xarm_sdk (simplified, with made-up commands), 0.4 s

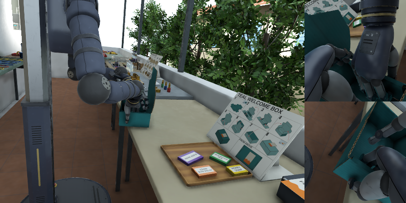R 298 -116 830, -5 -4 -100, 25 97 -5, 4, tips 17 46 121, 21 65 125, 4 65 125, -12 65 121, -28 64 109. L 342 -83 894, -2 -35 -94, -63 73 -26, 96, tips 15 13 123, 21 -106 124, 4 -106 125, -13 -107 121, -28 -104 102. Base. Camera 35 -1048 1234, 37 89 -28, 93 -35 11
right.set_servo_cartesian([297.6, -115.9, 830.4, -177.1, -2.2, 165.7])
right.set_gripper_position(34)
right.move_thumb(17.2, 45.9, 121.0)
right.move_index(21.5, 64.6, 124.8)
right.move_middle(4.3, 65.0, 124.7)
right.move_ring(-12.1, 65.3, 121.0)
right.move_little(-27.6, 64.3, 109.3)
left.set_servo_cartesian([342.3, -83.1, 894.1, -164.4, -13.4, -143.2])
left.set_gripper_position(850)
left.move_thumb(15.1, 12.5, 122.8)
left.move_index(21.1, -106.1, 124.1)
left.move_middle(3.5, -106.2, 125.3)
left.move_ring(-12.6, -106.8, 121.4)
left.move_little(-28.1, -104.4, 102.2)
base.move(0.0, 0.0, 0.0)

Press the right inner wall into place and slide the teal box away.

right.set_servo_cartesian([297.7, -116.1, 830.5, -177.0, -2.2, 165.6])
right.set_gripper_position(0)
right.move_thumb(20.2, 68.9, 109.0)
right.move_index(20.5, 47.2, 118.8)
right.move_middle(4.4, 56.5, 121.1)
right.move_ring(-12.1, 62.3, 119.9)
right.move_little(-27.6, 63.7, 109.2)
left.set_servo_cartesian([339.3, -89.6, 880.7, -164.4, -13.4, -143.2])
left.move_thumb(15.2, 12.6, 122.8)
left.move_index(21.1, -105.2, 124.0)
left.move_middle(3.6, -106.4, 125.3)
left.move_ring(-12.5, -106.3, 121.1)
left.move_little(-28.2, -104.6, 102.3)
base.move(0.0, 0.1, 0.0)
